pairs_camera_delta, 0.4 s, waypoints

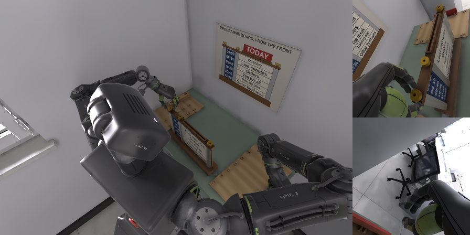R 384 311 743, -16 84 52, 52 52 -68, 13, tips 15 33 124, 24 61 125, 6 60 125, -10 40 66, -21 39 60. L -36 -58 991, 11 66 74, -98 -6 21, 27, tips 17 -26 124, 24 -69 125, 6 -68 125, -10 -42 57, -22 -42 52. Base. Camera 939, -12 -67 -73

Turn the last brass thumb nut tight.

R: position x=+0 y=+0 z=+0 rotation rx=+0.0 ry=-0.1 rz=+0.0 thumb thumb_x=+0 thumb_y=+0 thumb_z=+0 index index_x=+0 index_y=+1 index_z=+0 middle middle_x=+0 middle_y=+0 middle_z=+0 ring ring_x=+0 ring_y=+0 ring_z=+0 little little_x=+0 little_y=+0 little_z=+0 | L: position x=+1 y=+0 z=-1 rotation rx=-5.0 ry=-27.5 rz=-30.4 grip=+2 thumb thumb_x=-1 thumb_y=+1 thumb_z=+0 index index_x=+0 index_y=+0 index_z=+0 middle middle_x=+0 middle_y=+0 middle_z=+0 ring ring_x=+0 ring_y=+1 ring_z=+6 little little_x=+2 little_y=+4 little_z=+5 | base forward=+0 left=+0 turn_left=+0.0
